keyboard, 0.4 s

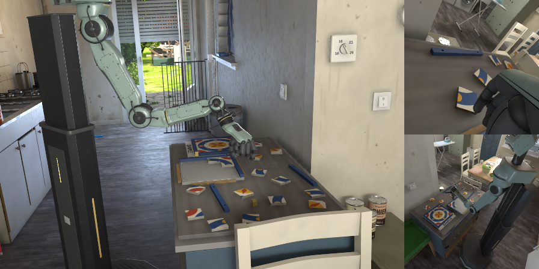R 151 548 1504, -2 100 0, 72 1 -70, 37, tips 20 18 138, 20 94 139, 8 52 89, -13 49 80. Base. Camera 617, -1 27 96, 100 5 0

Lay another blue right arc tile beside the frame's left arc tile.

> d54 f12 s40 q17 x1
